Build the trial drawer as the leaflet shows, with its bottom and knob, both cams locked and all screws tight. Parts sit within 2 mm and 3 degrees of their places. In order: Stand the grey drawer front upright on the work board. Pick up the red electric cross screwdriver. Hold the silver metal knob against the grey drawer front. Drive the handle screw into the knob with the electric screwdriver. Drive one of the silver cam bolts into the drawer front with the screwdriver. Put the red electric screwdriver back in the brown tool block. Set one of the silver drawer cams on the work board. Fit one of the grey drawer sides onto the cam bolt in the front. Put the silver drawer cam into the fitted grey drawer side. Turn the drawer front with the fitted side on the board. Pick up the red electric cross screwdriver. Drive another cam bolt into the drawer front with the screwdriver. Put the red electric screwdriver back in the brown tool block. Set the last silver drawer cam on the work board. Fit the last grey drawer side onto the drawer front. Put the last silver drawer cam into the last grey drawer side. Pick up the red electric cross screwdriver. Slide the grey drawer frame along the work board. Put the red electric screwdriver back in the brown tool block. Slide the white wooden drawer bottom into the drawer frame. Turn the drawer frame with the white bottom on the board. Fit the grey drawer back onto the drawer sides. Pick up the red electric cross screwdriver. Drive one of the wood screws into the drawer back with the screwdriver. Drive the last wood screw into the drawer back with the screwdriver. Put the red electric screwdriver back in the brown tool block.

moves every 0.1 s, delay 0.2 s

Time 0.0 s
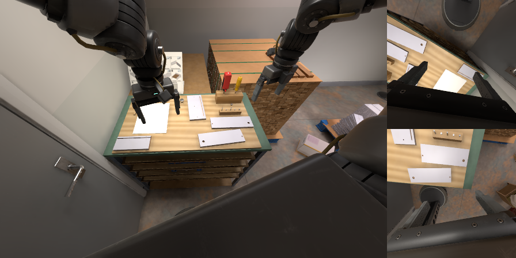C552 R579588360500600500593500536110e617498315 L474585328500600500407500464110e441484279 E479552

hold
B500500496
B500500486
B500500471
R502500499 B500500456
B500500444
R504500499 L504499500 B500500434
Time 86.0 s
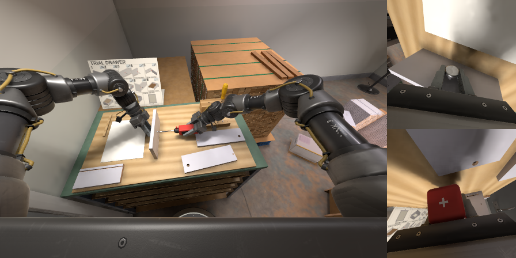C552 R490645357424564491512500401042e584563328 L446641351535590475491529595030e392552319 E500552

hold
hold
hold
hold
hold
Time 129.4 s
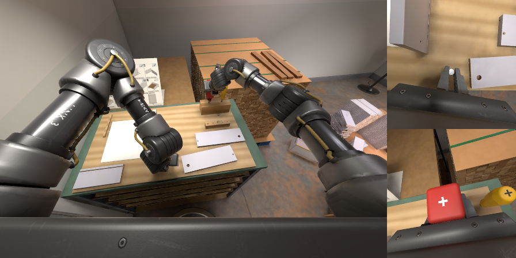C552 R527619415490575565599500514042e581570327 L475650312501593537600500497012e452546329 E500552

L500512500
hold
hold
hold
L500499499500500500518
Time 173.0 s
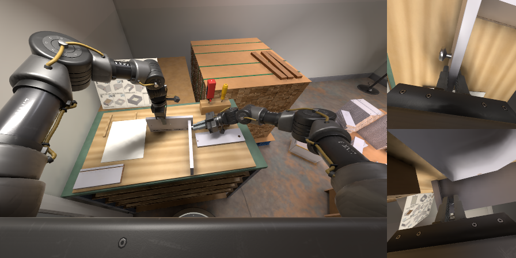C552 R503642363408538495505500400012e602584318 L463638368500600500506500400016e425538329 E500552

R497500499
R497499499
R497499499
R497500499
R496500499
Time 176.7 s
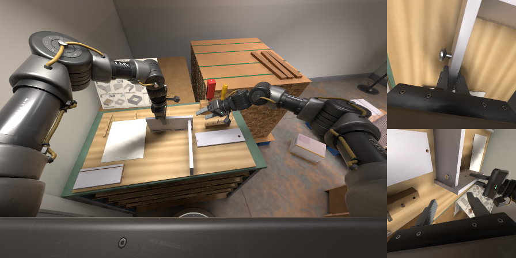C552 R513625370424563516435427481072e612573317 L463638368500600500506500400016e425538329 E500552

R504490507474533499500
R503491507475534500500 L500500499500500500518
R504490508477535501500
R504490508478537502500 L500494500
R504491507480537503500 L500484500
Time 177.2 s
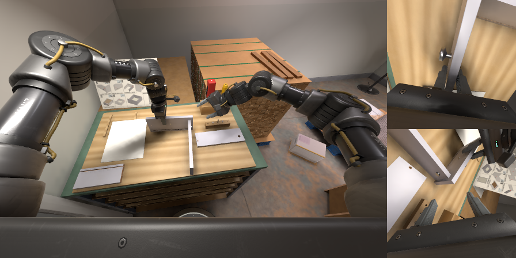C552 R515620373437573526442433547072e609569319 L463638368500600500506500400029e425538329 E500552

R504491507481538504500 L500473500
R504492507483538505500 L500465499
R504492507484538506500 L503461498500495500496
R505492508485539507500 L510460497500487500500
R505492508487540508500 L518466494499477500500
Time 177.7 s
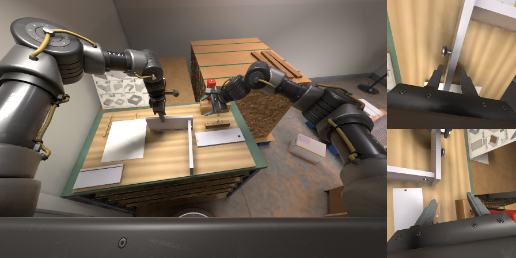C552 R517616377451579538490452587072e604568322 L463625368500600500507500400036e424530327 E500552

R505492508489540509500e485492507 L525476492499469500500
R504492508491540510500e485490507 L529486491500464501500
R504492508492540511500e488484507 L530494490500462501500
R504492508493540513500e488477507 L531500490500462500500e520502503
R505492508495540514500e488474506 L530504490500462500500e520504502
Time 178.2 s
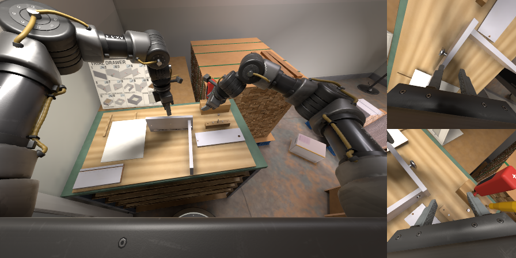C552 R519612381468580550553471580072e598564325 L474615364500600500553500415036e429526327 E500552

R506493509497540515500e487476506 L530506490500462500500e523504502
R507494511499540515500e484477506 L531508490500461500500e523504501
R510494522500536514500e484483506 L530513490500461500500
R514497536500529512500 L530520490500462500500
R517500544499520508500 L527524491500465500500
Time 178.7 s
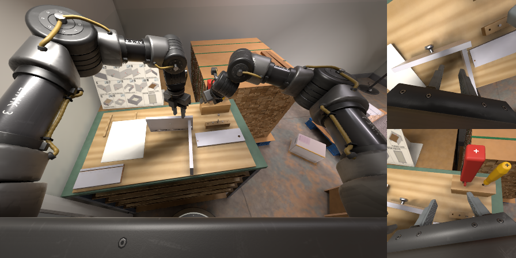C552 R522609387485577562595493532072e591553328 L488618360500600500593500463036e440528328 E500552

R516503543 L524525493500470500500e520518502
R512503531500503501500 L517520495500479500500e515509500
R506502515 L508510496500489500500e509504500
Le502501500
R499499499
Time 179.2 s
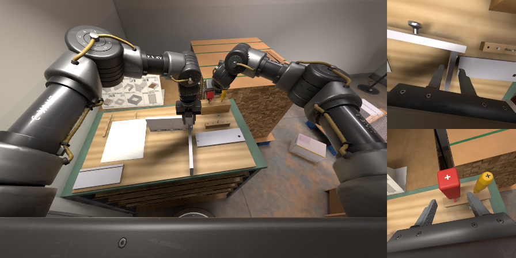C552 R528610403491577563599500514072e588554328 L498628356500600499600500505036e448535328 E500552

hold
hold
hold
R501500500 L501500500
R500500500 L501500500
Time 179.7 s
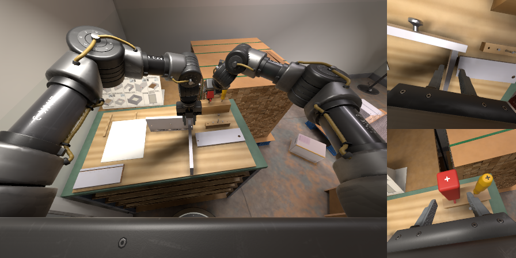C552 R528610403491577564599500514072e588554328 L498627356500600500600500506036e448535329 E500552

hold
hold
hold
R499507509 L499513501
R497515518 L499525501501500500500
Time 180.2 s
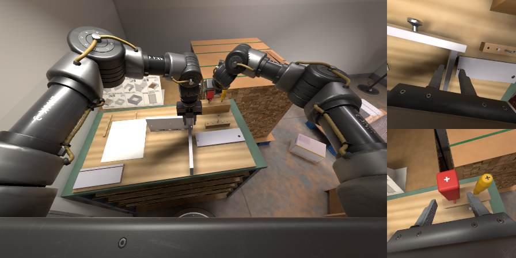C552 R528610403491577564599500515072e588554328 L498628357500600500600500506036e448535329 E500552

R496520525 L499534500
R495519526 L499533501
R497516521 L499528500
R497511514 L500519500
R499505507 L500509499
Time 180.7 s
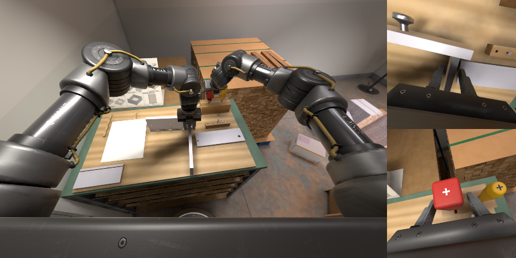C552 R527618413491577563599500514072e581558329 L498642357500600500600500506036e450545329 E500552

hold
hold
R500500500500500500460 L500500500500500500464
R500500501500500500460
R500500500500500500460
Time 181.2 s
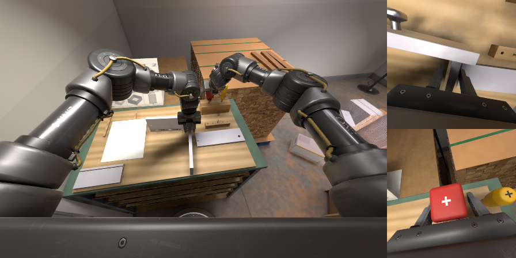C552 R527619415491577564599500515072e579559330 L498643357500600500600500506033e450547330 E500552

R500499500500500500460
R500499499500500500460
R500500500500500500490
R500500500500500500490
R500500500500500500490
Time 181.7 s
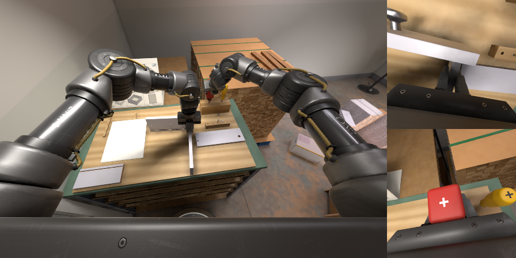C552 R527619415491577564599500515042e579559330 L498643357500600500600500506015e450547330 E500552

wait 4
R500487500e501489501
R500473500
R500456500
R499451499
R499453499
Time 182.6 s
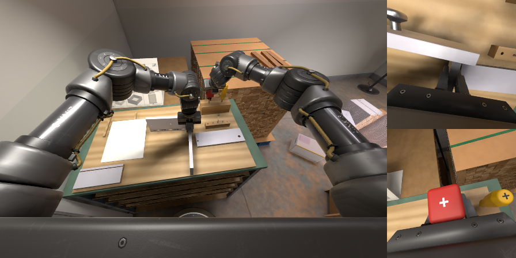C552 R527614415491577563599500515042e579554330 L498643357500600500600500506015e450547329 E500552

R500461497500498500500
R503472487500489495500
R506481474501478490500e531484494
R509487463501469485500e540485491
R511491457501465483500e542486489
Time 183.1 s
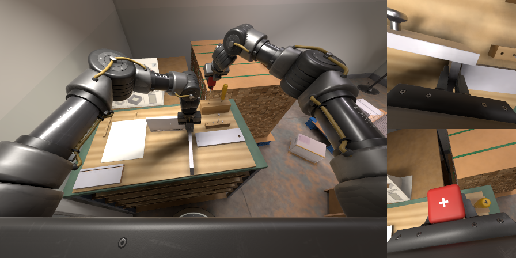C552 R527596412488577563597496523042e584544329 L498643357500600501600500505015e450547330 E500552

R511494457501463483500e538489489
R509497459502462483500e537491487
R509499461503461484500e534492487
R509501464504461485500
R509504467505461486500
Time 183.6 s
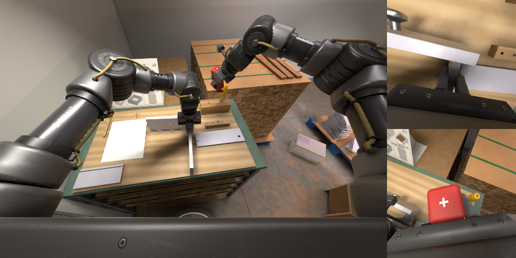C552 R532593394475580555565472570042e602539323 L498643357500600501600500505015e450547330 E500552

R508506470506461487500
R507508472507461488500
R507510474508461489500
R507512476509461490500
R507513478511461491500e520505488
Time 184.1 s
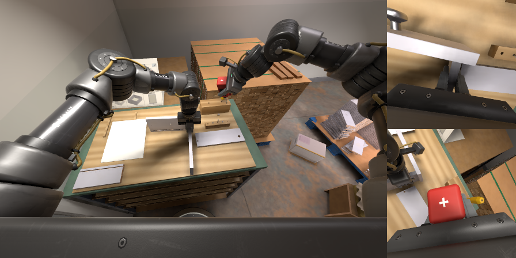C552 R536596378461582541498454589042e615540317 L498643357500600501600500506015e450547330 E500552

R507513479512462492500e519505488
R507514480513462493500e518505488
R506515482513462494500
R506517483514461495500
R506517485515462496500
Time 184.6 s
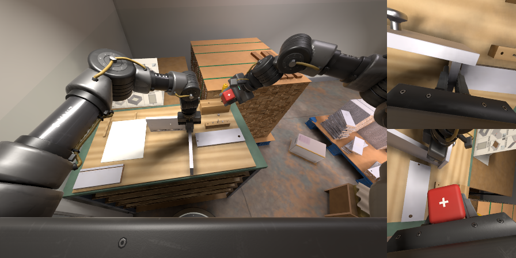C552 R539602369451581530447444564042e624543312 L498643357500600501600500506015e450547330 E500552

R506519486515463498500
R506520488516463499500
R506521489518463500500
R506522491519463501500
R506524492519463502500
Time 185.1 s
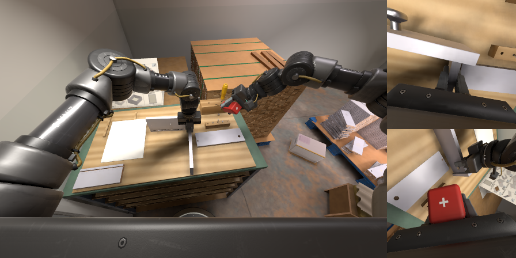C552 R542611363440578516422438506042e629549308 L498643357500600501600500506015e450547330 E500552

R505526495519464503500e497510502
R504528498520465505500e494510504
R504531500521465506500e490511506
R504534503522466507500e486513509
R504536506523466508500
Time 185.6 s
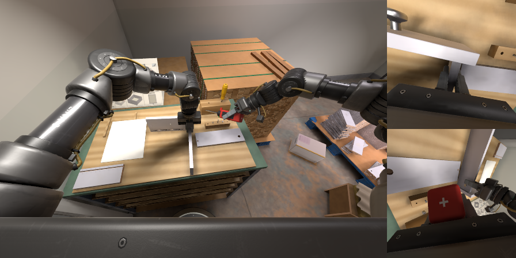C552 R544625360430571499444444439042e627554310 L498643357500600501600500506015e450547330 E500552

R504537508523467509500
R503538508523467510500
R500535508521470510500
R490525505515479507500
R480513501508489503500
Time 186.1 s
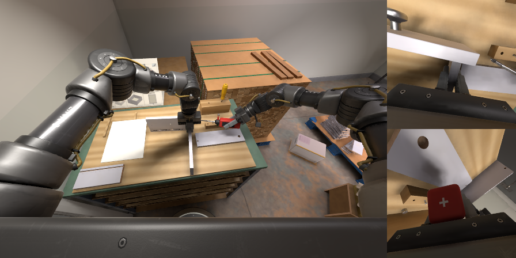C552 R546641363424564485490466407042e615563317 L498643357500600501600500506015e450547330 E500552

R479503499503496501500
R485500498
R493499499
hold
hold
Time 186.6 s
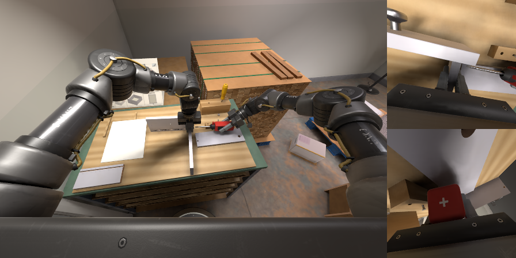C552 R539646364424562480506476403042e608566320 L498643357500600501600500505015e450547330 E500552

hold
hold
hold
hold
R500498500
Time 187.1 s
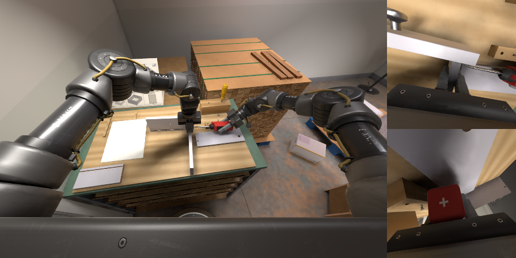C552 R538646364424562480506476403042e608566320 L498643357500600501600500505015e450547330 E500552

hold
hold
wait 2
R498499498
R497500498
R496500498
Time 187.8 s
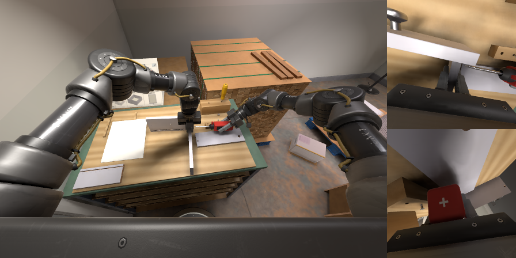C552 R538646364424562480506476403042e608566320 L498643357500600501600500505015e450547330 E500552

R496499499
R495498499
R495498499
R496499500
R496499500
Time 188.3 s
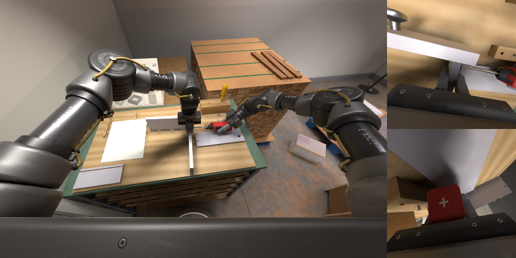C552 R536646363424562480506476403042e608566320 L498643357500600501600500505015e450547330 E500552

R496499500
R496499499
R496499499
R496499499 L501499500
R496499499
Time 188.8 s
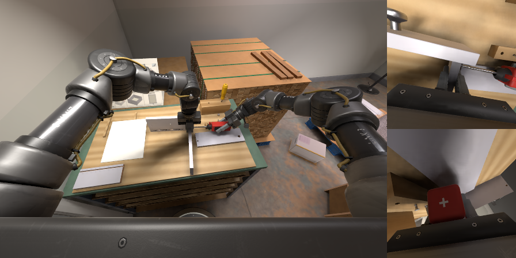C552 R535646363424562480505476403042e607566321 L498643357500600501600500506015e450547330 E500552

R496499499 L502499500500500499500
R495499499 L503499499
R494499499 L504499499
R494499499 L505499499
R494499499 L506499500499501498500
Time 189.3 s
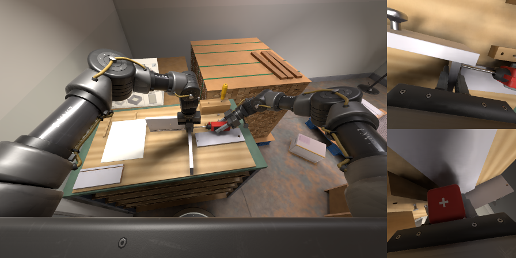C552 R534646363424562480505476403042e607567321 L498643357500600501600500506015e449547330 E500552

R493499498 L507499499
R492499498 L508499499500501497500
R491499498500499500500 L509499499
R490499498 L511499499500501496500
R489499498 L512499499
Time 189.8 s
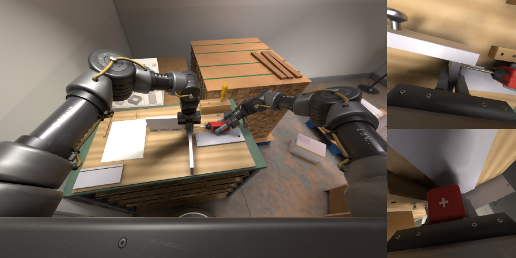C552 R534646363424562481505476403042e607566321 L498643357500600501600500507015e449547330 E500552

R488500497 L513500499500502495500
R487500497 L514499499
hold
L514500499
hold
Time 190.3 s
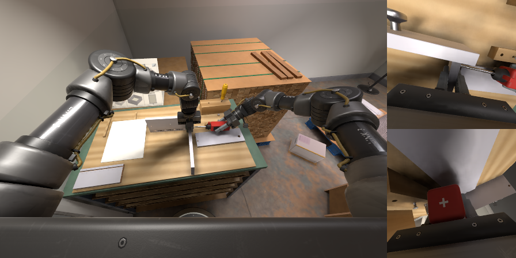C552 R534646364424562482505478403042e607566321 L498643358500600500600500508015e450547330 E500552

hold
R486500497
hold
hold
hold
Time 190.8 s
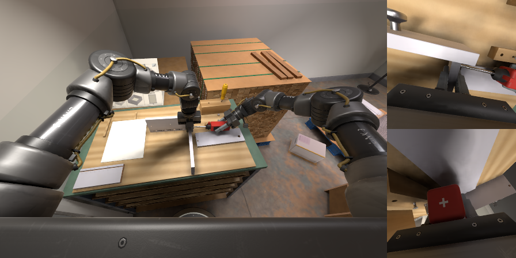C552 R534646364424562482505478403042e607566321 L498643358500600500600500508015e450547330 E500552

hold
R490499497498499500500 L510500499501503496500
R493499498499500500500 L507500499501503498500
R496499500 L503500498501502499500
R499499501500500501500 L501499499500502500500
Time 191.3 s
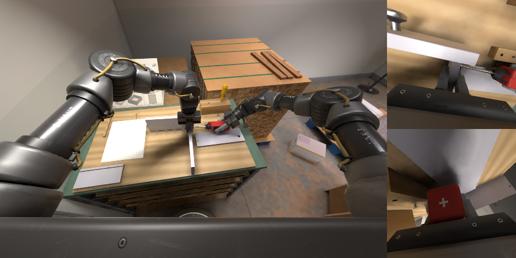C552 R534646364424563482505478403042e607566321 L498643357500600500600500508015e450547330 E500552

R502499501 L500499499
R505499501
R510499500500501500500
R513499501
R511499500
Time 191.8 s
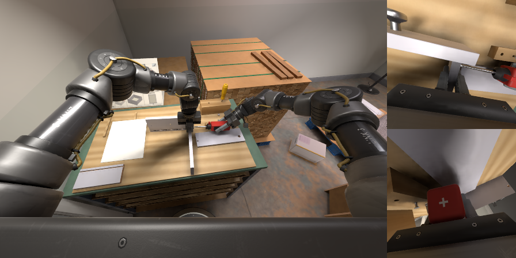C552 R535646364424562482506478403042e607566320 L498643357500600501600500506015e450547330 E500552

hold
L500499499
hold
hold
hold
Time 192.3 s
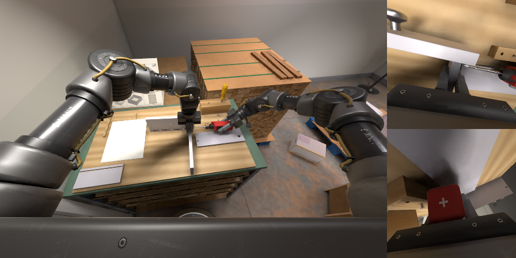C552 R538646364424562482505478403042e609566320 L498643357500600501600500506015e450547330 E500552

hold
L499498498
hold
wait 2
R507488500497504499500 L500488499
R513477502492508498500 L500477499
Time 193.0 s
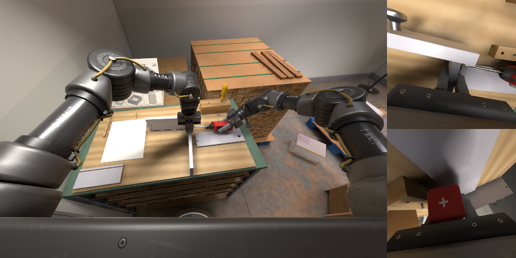C552 R538646364424562482505478403042e609566320 L498643357500600501600500505015e449547330 E500552

R511466504485517496500 L499466500
R504463503479523494500 L499461499500499501500
R498461504475528493500 L497466503500493501500
R497462505474528493500 L495475509500486501500
R496464505474529493500 L492488514499481502500
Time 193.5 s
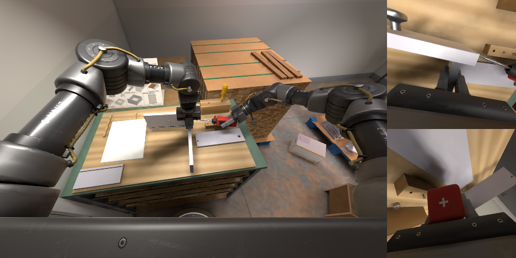C552 R541635365424564487481458411042e616559317 L498632357501600501600499507015e446538329 E500552

R497467506474529493500 L491494516500479502500
R497469505474530494500 L491498516500479501500
R498472504475530495500 L490498515500479501500
R497473504475531496500 L488498515500479501500e503501500
R496474505476531497500 L487498515500479502500e505497499
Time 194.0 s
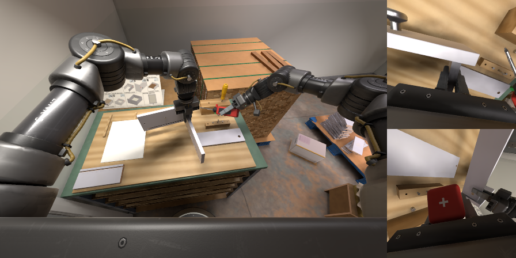C552 R540619368427568495441433455042e620554315 L494628364501600500592499538015e446539329 E500552

R496476505476531497500 L486497516500479502500e504497499
R497477505476531497500 L485497516499478502500e504499499
R497478505477532498500 L485497515499478502500
R497479505477533499500 L483498514499479502500
R497481505478533500500 L483498514499479501500
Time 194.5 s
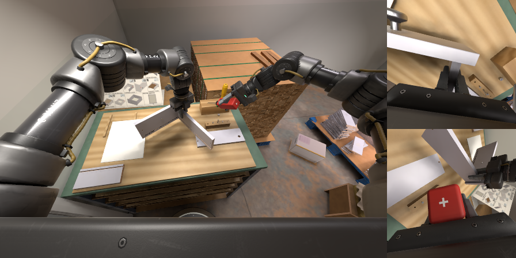C552 R539608371431572503429431517042e620551314 L488628372500600500573500569015e447539329 E500552

R498483505479533501500 L482498513500479501500e496504501
R497484505479534502500 L481498513500478501500e498499500
R497485505479534502500 L480498512499479501500e498501501
R497486505480534503500 L480497512498479501500e499502501
R497487505481534504500e499496501 L479497511499479500500
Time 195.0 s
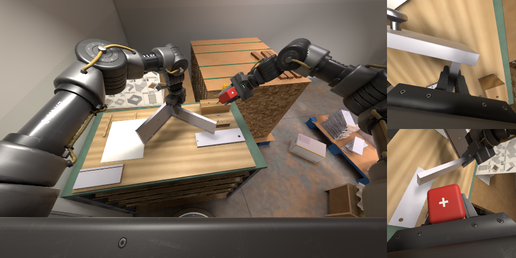C552 R537600374435575514456448573042e620551314 L480628379499600501543500590015e446541329 E500552

R497490505482535505500 L478498511499478501500
R497492506483535506500 L478498510499479501500
R497496505483535507500 L479503508499480501500
R497498506484535509500 L481509507499482500500
R498499506484535509500 L487518503499489500500
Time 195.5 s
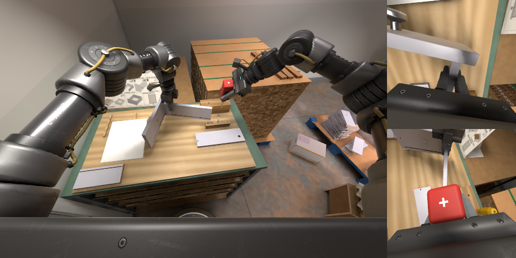C552 R536596377442576528514476596042e619551315 L469628386499600500506500600015e446544330 E500552

R498503505485534509500 L494526500499495500500
R499510503489526507500 L499529498
R499519501494516504500 L500526497
R500519500498507502500 L501518497
R500513499 L500509497
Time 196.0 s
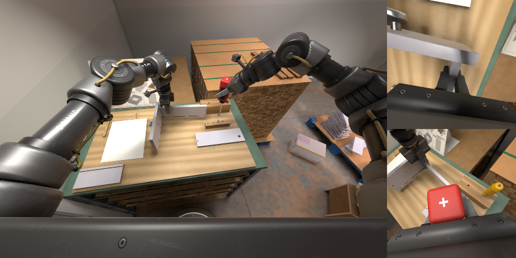C552 R535600380448576538558499581042e618557316 L466640387499600500495500600015e448554330 E500552

R500505498 L500503497
R500500498500500500500
L500498498
hold
hold
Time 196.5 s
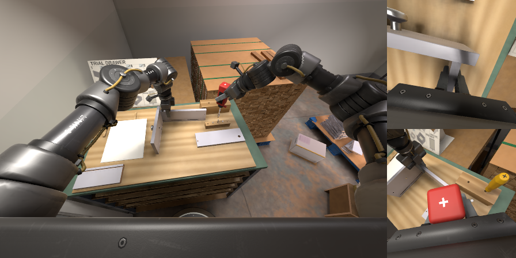C552 R535603380448576539560500580042e618559316 L466643387499600500495500600015e449556330 E500552

hold
hold
hold
hold
R500499499
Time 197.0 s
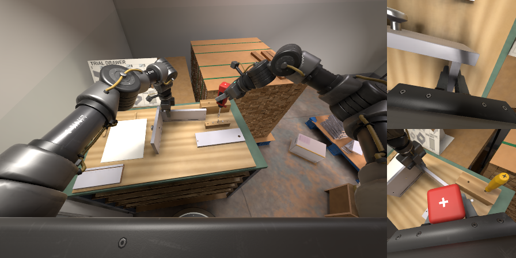C552 R535603380448576538560500580042e618559316 L466643387499600500495500600015e449556330 E500552

hold
L500500498500499499510
R502500497 L500500498500499499506
R503501496
R503503496
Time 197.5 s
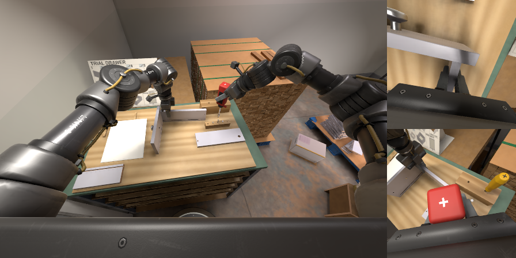C552 R535604380448576538560500580042e618559315 L466643387499600500495500600017e448556330 E500552

R501503498 L499500500500500500516
R500503499
hold
hold
R500498499 L500498499
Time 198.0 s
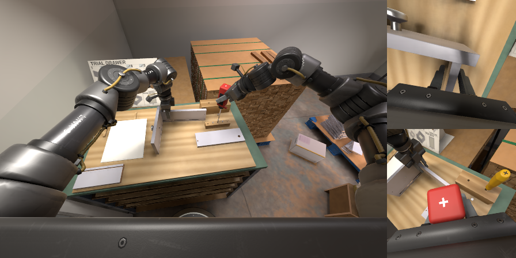C552 R536605379448576539560500580042e619561315 L465643387499600499495500600040e449556330 E500552

L500489499
L500478500
L500467500
L500462497500501500503
L498459490500508500500e474461500
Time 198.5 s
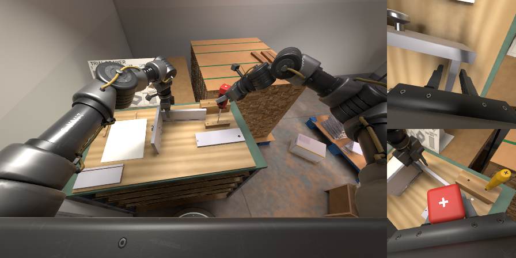C552 R536605379448576539560500580042e619561315 L466637387499600500495500600040e447552330 E500552

L496459480500516499500e460452497
L493464467500526500500
L491471458499533500500
L490479452499539500500
L491486452499540499500
